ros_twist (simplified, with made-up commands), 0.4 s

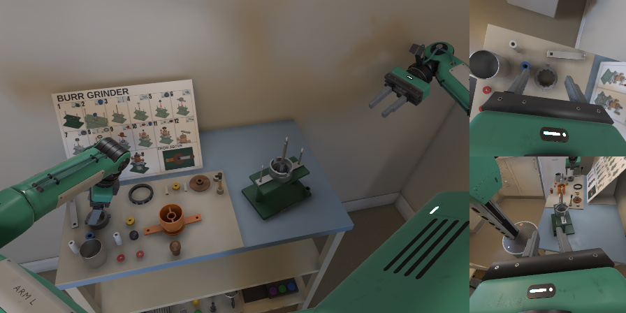R 665 -346 304, -31 82 -48, 93 36 1, 36. L 628 470 74, -5 45 -89, 99 13 1, 75. Base. Camera 26 197 841, 69 -15 -71, -18 -98 3

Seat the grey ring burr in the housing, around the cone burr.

right_twist: {linear: {x: 0.000, y: -0.001, z: 0.000}, angular: {x: 0.00, y: 0.00, z: 0.00}}
right_gripper: {position: 0.036}
left_twist: {linear: {x: -0.002, y: -0.001, z: -0.045}, angular: {x: 0.00, y: 0.00, z: -0.24}}
left_gripper: {position: 0.075}
cmd_vel: {linear: {x: 0.000, y: 0.000}, angular: {z: 0.000}}
